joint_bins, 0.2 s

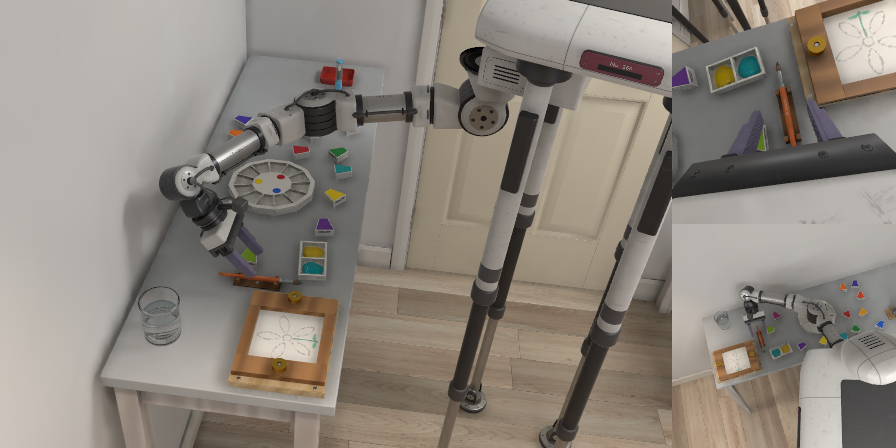R joints -20 84 -88 57 -63 107 -117, 544 456 64, -58 -20 -79, -33 95 0, 60. Torso joints 666. Base. Camera -74 1442 1099, 32 -71 -63, -89 -44 5

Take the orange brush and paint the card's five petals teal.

127 124 127 127 130 129 127 77 128 128 128 128
